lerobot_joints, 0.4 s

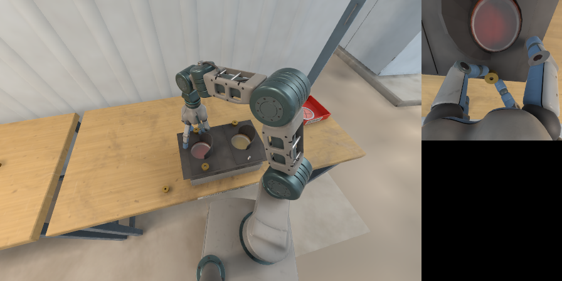R joints 14 -71 19 93 0 68 -15, 439 297 136, 0 0 -100, 31 95 0, 25, tips 0 -22 156, 97 0 156, 0 22 157, -97 0 156. Torso joints 575. Base. Head 7 55. Camera 12 173 686, 56 7 -82, 13 -99 0
{"j1.pos": 14.1, "j2.pos": -71.2, "j3.pos": 19.4, "j4.pos": 92.6, "j5.pos": -0.2, "j6.pos": 67.7, "j7.pos": -14.6, "grip.pos": 16, "thumb_x.pos": 0.0, "thumb_y.pos": -22.1, "thumb_z.pos": 156.1, "index_x.pos": 97.3, "index_y.pos": 0.0, "index_z.pos": 155.7, "middle_x.pos": 0.0, "middle_y.pos": 22.0, "middle_z.pos": 156.9, "ring_x.pos": -97.4, "ring_y.pos": 0.0, "ring_z.pos": 155.7, "t1.pos": 574.8, "forward.pos": 0.0, "left.pos": 0.0, "turn_left.pos": 0.0, "pan.pos": 7.5, "tilt.pos": 55.3}

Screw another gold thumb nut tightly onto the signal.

{"j1.pos": 14.0, "j2.pos": -71.1, "j3.pos": 19.4, "j4.pos": 92.4, "j5.pos": -0.2, "j6.pos": 68.0, "j7.pos": -14.5, "grip.pos": 32, "thumb_x.pos": 0.0, "thumb_y.pos": -34.7, "thumb_z.pos": 156.9, "index_x.pos": 113.6, "index_y.pos": 0.0, "index_z.pos": 146.0, "middle_x.pos": 0.0, "middle_y.pos": 35.0, "middle_z.pos": 156.6, "ring_x.pos": -116.5, "ring_y.pos": 0.0, "ring_z.pos": 144.1, "t1.pos": 574.9, "forward.pos": 0.0, "left.pos": 0.0, "turn_left.pos": 0.0, "pan.pos": 7.4, "tilt.pos": 55.3}
